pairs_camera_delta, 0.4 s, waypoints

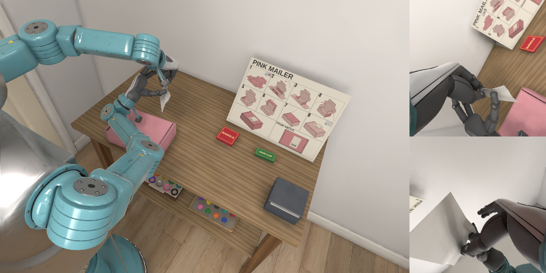R -151 -205 888, 94 -16 -29, -9 -97 24, 92, tips 16 -1 124, 21 104 125, 4 106 126. L -143 -192 882, -31 46 83, -61 58 -55, 0, tips 15 -41 124, 22 -50 125, 4 -52 125. Base. Camera 841, 8 -64 -76

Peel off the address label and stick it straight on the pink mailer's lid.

R: position x=+0 y=+2 z=+0 rotation rx=+0.1 ry=+0.0 rz=+0.2 grip=+4 thumb thumb_x=+1 thumb_y=-8 thumb_z=-1 index index_x=+0 index_y=+2 index_z=-1 middle middle_x=+0 middle_y=-1 middle_z=+0 | L: position x=+5 y=-9 z=+1 rotation rx=+0.1 ry=+0.0 rz=-0.2 thumb thumb_x=+3 thumb_y=-24 thumb_z=-11 index index_x=-3 index_y=+16 index_z=-8 middle middle_x=+1 middle_y=+8 middle_z=-4 | base forward=+0 left=+0 turn_left=+0.0
